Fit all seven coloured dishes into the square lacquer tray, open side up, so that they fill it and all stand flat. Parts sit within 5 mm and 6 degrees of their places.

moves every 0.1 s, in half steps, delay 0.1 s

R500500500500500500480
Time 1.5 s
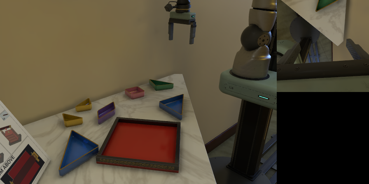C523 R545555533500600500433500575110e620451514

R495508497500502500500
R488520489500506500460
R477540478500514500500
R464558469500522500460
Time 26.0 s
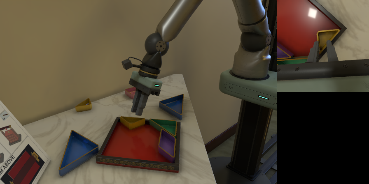C523 R493592434472594482444499583024e570475471

R504496612510504484500
R506502613512504484500
R506502613510504484500
R503502614511504482500
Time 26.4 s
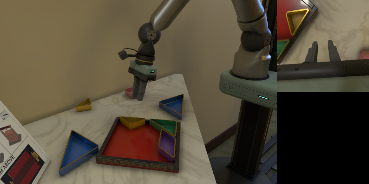C523 R494590458482598489446500584024e568471481

R504508612511504482500
R505514604510504484500
R505520588507504487500
R502524566506502491500
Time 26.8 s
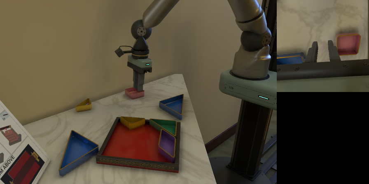C523 R495592482495600497449500586024e564472488

R501526537504502493500
R500522516
R501512504
hold
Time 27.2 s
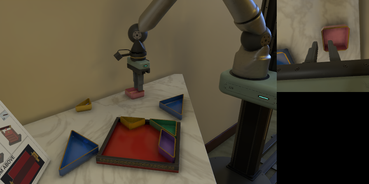C523 R495597492500600500450500587024e559475490

R500500498
hold
hold
R500506500500498500500
R500512500
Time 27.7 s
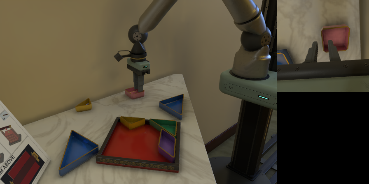C523 R495598492500600500450500587024e559475490

R500516498500498500500
R500516498
R500514500
R500510502
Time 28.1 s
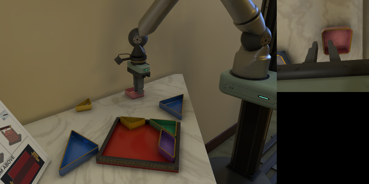C523 R495601492500600500449500586024e558476490

R502506500
hold
R500500500
R498500500500500500476
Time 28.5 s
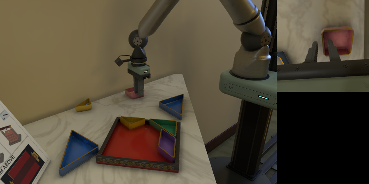C523 R496602492500600500449500586024e557477490

hold
hold
hold
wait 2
R500484500
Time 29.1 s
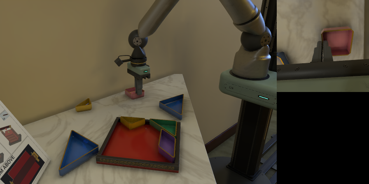C523 R495602492500600500449500586002e557477490

R500464500
R502440490e535472492
R502426474
R507438436502498500500
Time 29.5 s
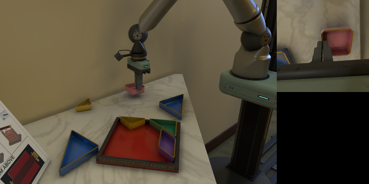C523 R496595491500600500449500586002e561474490

R512464402502496500500
R515484380500496500500
R515494378
R513500380500498498500
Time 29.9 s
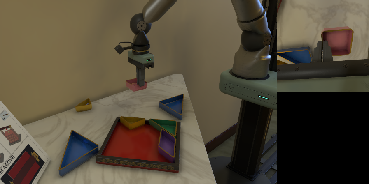C523 R498585471500600500447500585002e568470482

R513500378500496500500
R513500378500496500500
R515500378498496500500
R515506380498496500500
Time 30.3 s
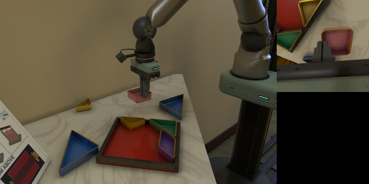C523 R502585445500600501446500584002e570474471

R513508386
R511516404500498500500
R510520426
R505522456
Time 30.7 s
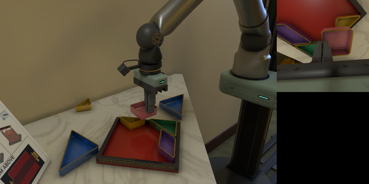C523 R505587420501600500444500583002e570481460

R503520478
R502512492
hold
R500500502500498500500
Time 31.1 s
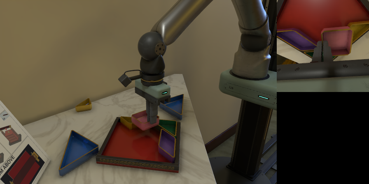C523 R506591414501600500443500582002e569485456

hold
hold
R500506500
R500514500500500502500
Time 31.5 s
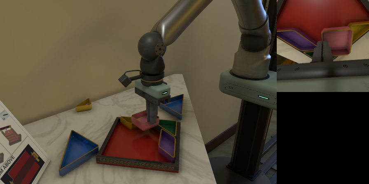C523 R506591414501600500443501582002e569485456

R500518500
R500518500
R500520500
R500520502
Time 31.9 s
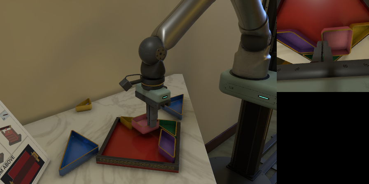C523 R506595414500600500443500582002e569486455

R500518502
R500516502
R501514502
R500510500
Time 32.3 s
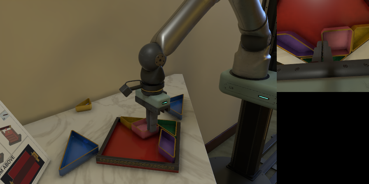C523 R506599414500600500443500582002e567488454

R500504500
hold
hold
R500502500500500500513
hold
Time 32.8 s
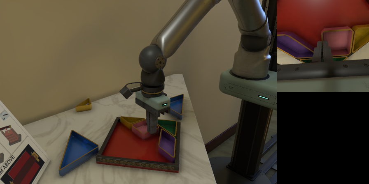C523 R506600414500600500443500582002e567489454

hold
hold
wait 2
R500484500
R495470497
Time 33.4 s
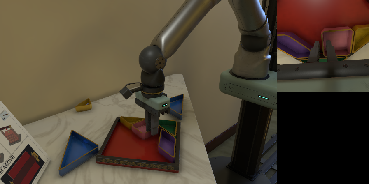C523 R506600414500600500443500582015e567489454

R473462485497496505500
R445464472493492511509
R421474460488490514500
R405486450486490517500
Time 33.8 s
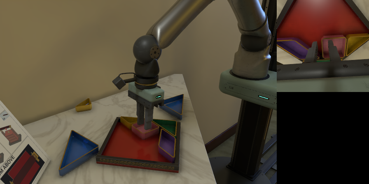C523 R497592410495600496440500580024e567488455

R400496445485488519500
R400500445485488519500
R400506447483488519500
R404510448483488519500
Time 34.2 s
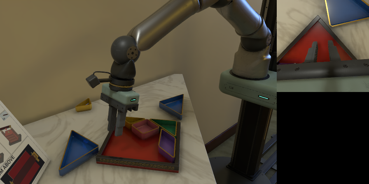C523 R476591398483597484433500574024e557500454

R420516456486490515500
R440522467489494512500
R464522479492496508500
R484520490
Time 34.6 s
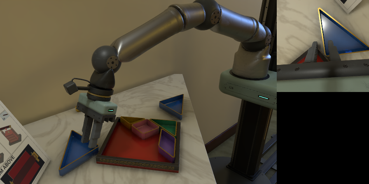C523 R460595389475593474428500569024e548516454

R495512497
hold
hold
hold
R504502501500496500500
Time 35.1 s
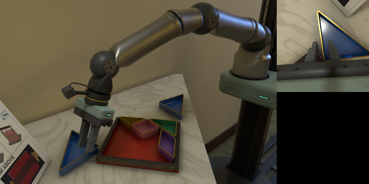C523 R459597388474593473428500569024e546520454

R506502501500492500500
R506502501500492500500
R503506503500494500500
R501512502
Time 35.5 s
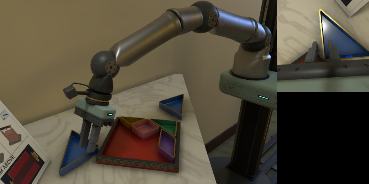C523 R460597389476593472425500566024e546519454

R502516500
R502518500
R500514500
R500510500
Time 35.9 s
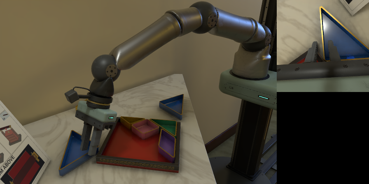C523 R460600389476593472424500565024e546519455

R500504500
hold
R500500500500500500476
hold
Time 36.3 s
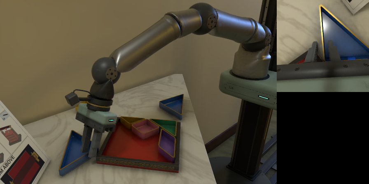C523 R460602389476593472424500565024e546520454

hold
hold
hold
hold
R500486500
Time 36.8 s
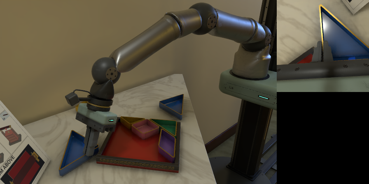C523 R460602389476593472424500565002e546520454

R500470500
R503446503
R515434506500504500500
R545444517500512500500e548410499
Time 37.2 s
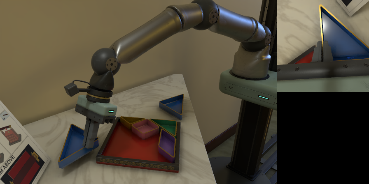C523 R461593389476593472424500565002e547516455

R576470533502520500500
R591486541502524500500
R589496542502522500500
R576506535502518499500
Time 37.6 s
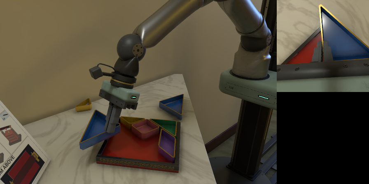C523 R477587397471593475435500576002e560495455

R559512527502516499500
R537514517500510498500
R518514509500504500500
R508508502500502500500
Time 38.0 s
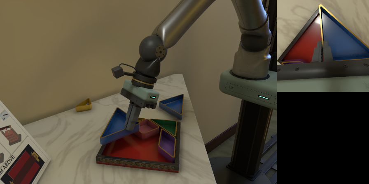C523 R488590402470593479443500582002e569486456

hold
R500500500
hold
hold
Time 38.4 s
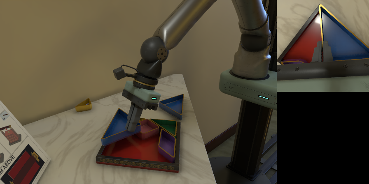C523 R489590402470593479443500582002e570485455

hold
R500508500503500503500
R498516500
R498520500501502502500
R498520501
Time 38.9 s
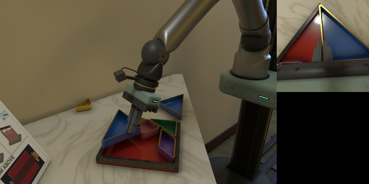C523 R489592402469593480443498582002e570487454

R502520500
R501520502
R499518504
R500516502
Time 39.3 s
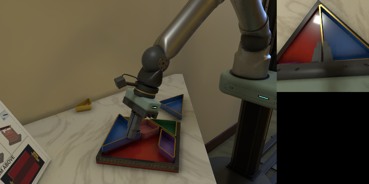C523 R489597402468593480444498583002e569489453

R500514502
R500510500
R500504500
hold
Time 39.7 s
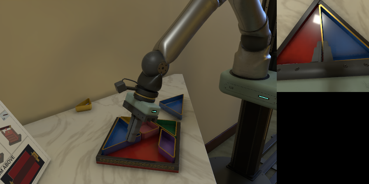C523 R489600402468593480444498583002e568490452

hold
R500500500
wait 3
R500500500500500500513
hold
hold
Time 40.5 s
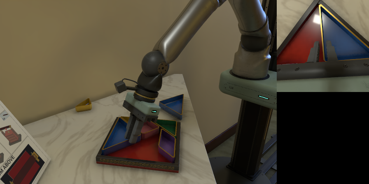C523 R489600402468593480444498583015e568490452

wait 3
R500486500
R497472503500502500500
R484458525500518500500
R467454550500538500509
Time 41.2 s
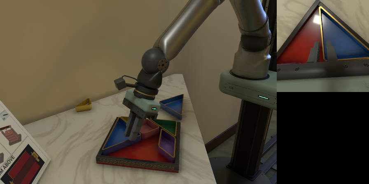C523 R489597403468593481444498583015e569488453

R453464575500556500500
R442482593500570500500
R438494600500576500500
R438498602500578500500
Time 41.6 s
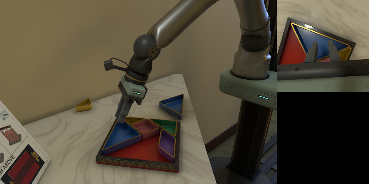C523 R479589418463593494481499598024e572488451

R438500602500578500500
R440502603500576500500
R442502601500576500500
R442502601500576502500
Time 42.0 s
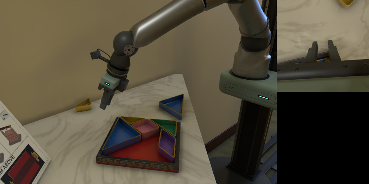C523 R465589440467593515540499592024e565497448

R443508599500576502500
R446516596500572500500
R457524576500560500500
R470530556501544502500
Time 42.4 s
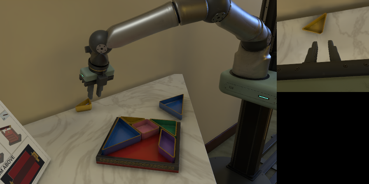C523 R452590462480593531583499556024e551512452

R484528531501524502500
R492522515500510500500
R497512503
hold
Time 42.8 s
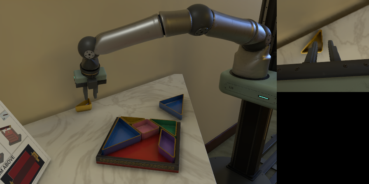C523 R448596470487593535593500536024e543522457

hold
hold
R500506498500502500500
R499512494
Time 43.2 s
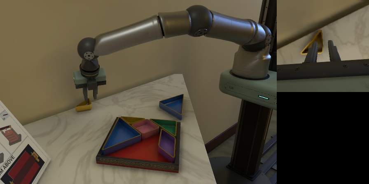C523 R448597470487593535594500535024e543522457

R499516494500502500500
R501516496
R500512500
R500510500
